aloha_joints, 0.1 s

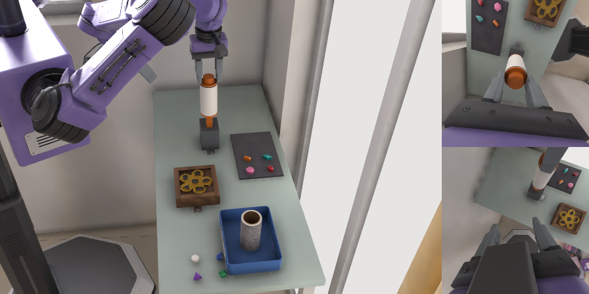R joints 136 21 74 137 69 80 -97, 338 0 272, 49 8 -87, 16 -99 0, 68. L joints 129 -10 49 72 -10 -81 148, 498 -78 244, 0 1 -100, -94 35 0, 42. Torso joints 718. Base. Camera -57 -1054 980, 39 64 -66, 86 -52 1
[2.251, -0.181, 0.849, 1.250, -0.180, -1.413, 2.577, 0.45, 2.381, 0.358, 1.287, 2.384, 1.204, 1.392, -1.688, 0.72, 0.718, 0.000, 0.000, 0.000]

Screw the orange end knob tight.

[2.255, -0.182, 0.846, 1.252, -0.175, -1.410, 2.589, 0.45, 2.381, 0.359, 1.287, 2.384, 1.204, 1.392, -1.688, 0.72, 0.718, 0.000, 0.000, 0.000]
